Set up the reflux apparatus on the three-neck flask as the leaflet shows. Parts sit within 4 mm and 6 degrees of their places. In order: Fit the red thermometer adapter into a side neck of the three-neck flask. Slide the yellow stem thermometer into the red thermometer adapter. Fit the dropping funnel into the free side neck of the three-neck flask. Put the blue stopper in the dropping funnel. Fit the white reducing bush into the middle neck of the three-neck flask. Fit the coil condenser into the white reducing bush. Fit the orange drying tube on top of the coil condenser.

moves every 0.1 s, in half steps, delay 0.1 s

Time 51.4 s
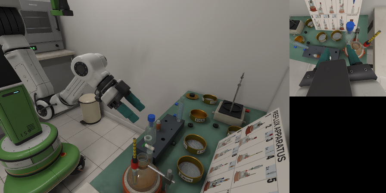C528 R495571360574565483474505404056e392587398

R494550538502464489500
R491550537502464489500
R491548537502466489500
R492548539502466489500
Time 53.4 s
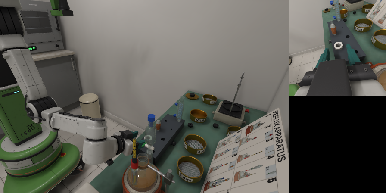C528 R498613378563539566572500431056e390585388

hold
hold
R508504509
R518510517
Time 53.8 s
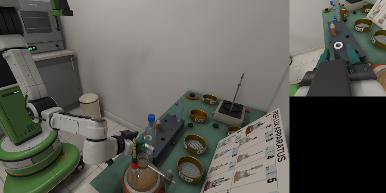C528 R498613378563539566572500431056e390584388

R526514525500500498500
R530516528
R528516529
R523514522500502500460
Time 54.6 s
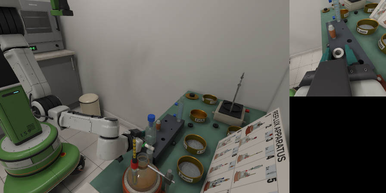C528 R506618386564539566572500431047e395583390

R500498500500500500462
hold
hold
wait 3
R500488500
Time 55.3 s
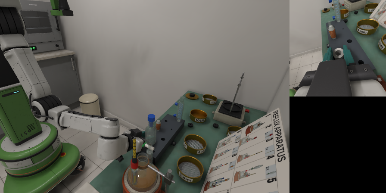C528 R506618386564539566572500431035e395583390

R500472500
R498456500
R498444500
R498430498
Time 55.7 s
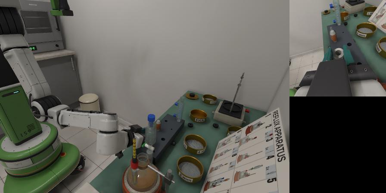C528 R506611386564539566572500431035e394584390

R494418493
R484408481
R473406469500498500500
R460414455
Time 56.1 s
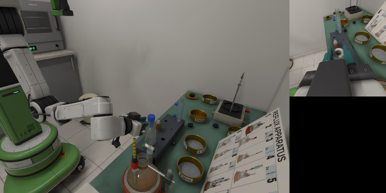C528 R504593383564539566572500430035e393584389

R452426445502496500500
R446434436e489486459
R443436432500496500500
R443438432500496500500
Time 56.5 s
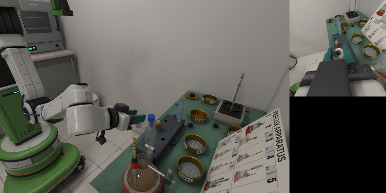C528 R493578371563539567573500432035e392581383

R449440431500496500500
R464446428500496500500
R486454425500496500500
R513466426
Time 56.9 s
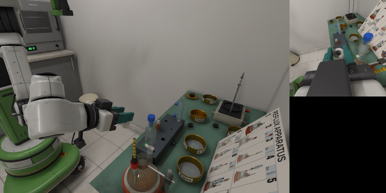C528 R485567357561539569575500433035e392576373

R536478429
R552490438
R556502447
R548522463
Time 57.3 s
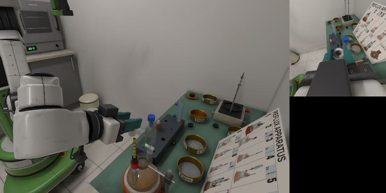C528 R493562341560539570576500435035e399564361

R532542477
R518558488
R507562496
R503554504500500500500
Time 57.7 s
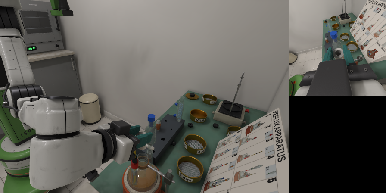C528 R499571336560539570575500434035e405556358

R501540506
R503524504
R502512502
hold
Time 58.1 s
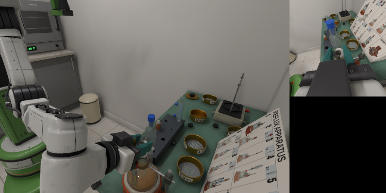C528 R500579337560539570576500435035e405557359

hold
hold
R500506502
R500512502
R500516502
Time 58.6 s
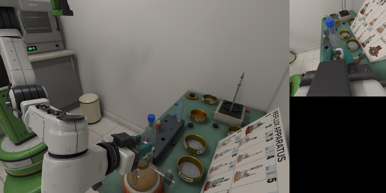C528 R500580337560539570576500434035e405557359

R500518500
R500524500
R500526500
R500526500
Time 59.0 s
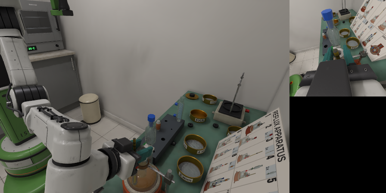C528 R500585337560539570576500435035e406557359

R500522500
R500516500
R500508500
R500502500
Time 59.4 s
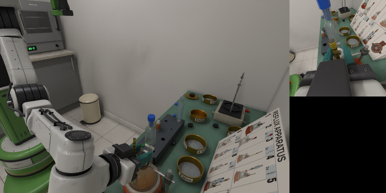C528 R500589337560539570576500435035e406556359

hold
hold
R500500502500500500513
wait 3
R500500500
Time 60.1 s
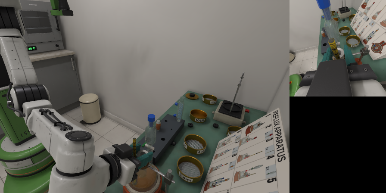C528 R500589337560539570576500435044e406556359

hold
R495496495
R487492486
R476484472
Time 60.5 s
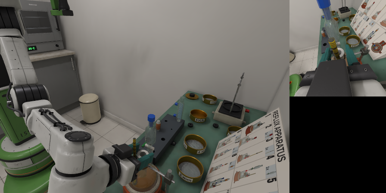C528 R499589337560539570576500435048e406556359

R462474457
R452468445
R447466442
R451470451500502500497
